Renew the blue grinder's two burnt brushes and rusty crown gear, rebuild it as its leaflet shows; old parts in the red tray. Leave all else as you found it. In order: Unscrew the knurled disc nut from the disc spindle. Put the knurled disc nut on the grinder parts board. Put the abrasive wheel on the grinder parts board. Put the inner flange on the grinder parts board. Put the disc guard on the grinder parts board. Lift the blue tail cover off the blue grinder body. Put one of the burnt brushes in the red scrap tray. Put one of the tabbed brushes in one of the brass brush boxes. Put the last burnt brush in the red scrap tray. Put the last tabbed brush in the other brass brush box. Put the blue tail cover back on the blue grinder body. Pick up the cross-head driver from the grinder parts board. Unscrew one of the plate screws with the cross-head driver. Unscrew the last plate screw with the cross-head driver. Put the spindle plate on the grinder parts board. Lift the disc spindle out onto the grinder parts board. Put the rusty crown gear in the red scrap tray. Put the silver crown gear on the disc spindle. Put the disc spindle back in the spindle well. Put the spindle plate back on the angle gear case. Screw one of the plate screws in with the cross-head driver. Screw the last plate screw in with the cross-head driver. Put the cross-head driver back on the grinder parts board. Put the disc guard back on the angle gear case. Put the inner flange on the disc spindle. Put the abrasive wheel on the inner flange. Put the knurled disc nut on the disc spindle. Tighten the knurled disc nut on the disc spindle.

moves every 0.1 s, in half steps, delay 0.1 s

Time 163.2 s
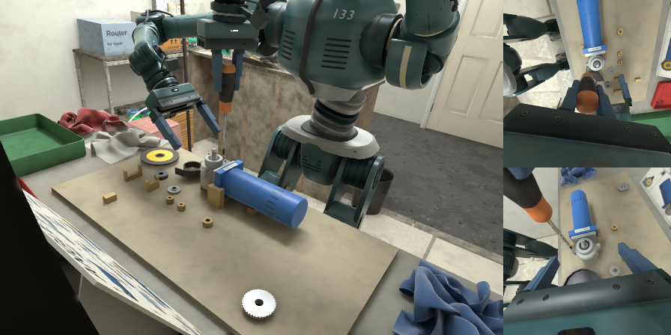C528 R474575423559565453438499421110e427532523 L488547425499600501405499469029e553472393

L500500500500604500500
L500500500500606500500
L500500500500606500500e493526483
L498500500500604500500
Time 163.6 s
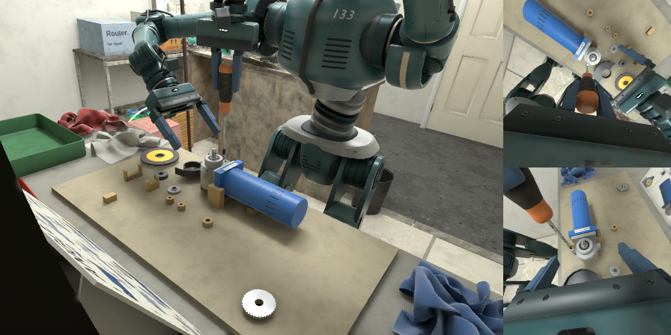C528 R474575423559565453438499421110e427532523 L487547425500600501411500547029e551479388

L500500500500604502500
L500500500500606500500
L500500500500606500500
L500500502500606500500
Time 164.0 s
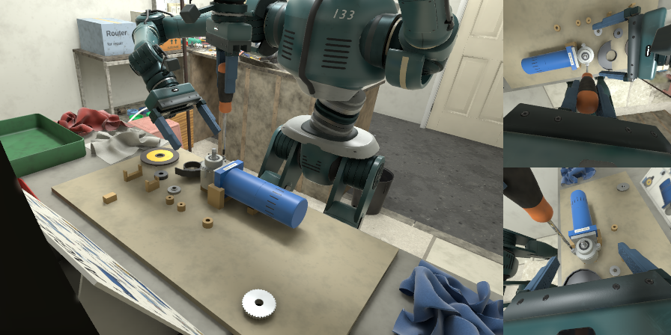C528 R474575423559565453438499421110e427532523 L487547425501600501472499596029e550486384

L500500502500606500500
L500500502500606500500
L500500500500604500500e495520493
L500500500500606500500
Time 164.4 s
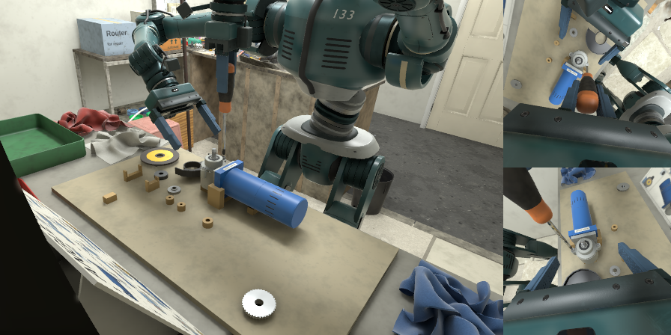C528 R474575423559565453438499421110e427532523 L487547426501600500549499587029e549491382

L500498500500606500500
L500500502500606500500
L500500502500606500500
L500500500500606500500
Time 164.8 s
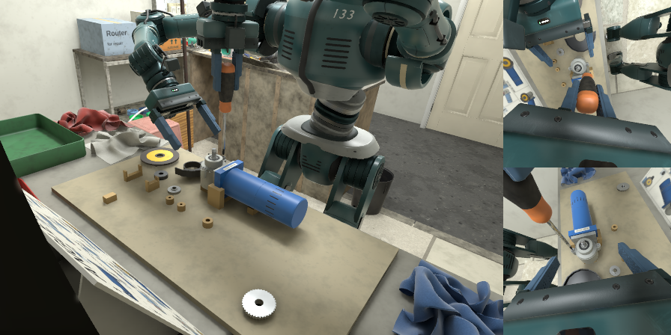C528 R474575423559565453438499421110e427532523 L487547426501600499597500525029e547497380

L502500500500606498500e495516497
L502500500500604498500
L500500502500606500500
L500500500500606500500
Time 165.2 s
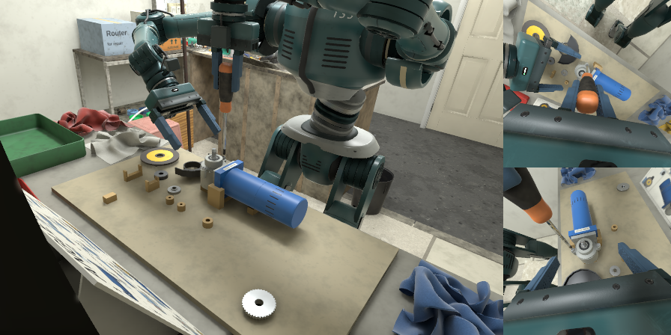C528 R474575423559565453438499421110e427532523 L488547426500600499585499448029e546501379

L500498500500598500500
L500498500500560500500
L500500500500522500500
hold
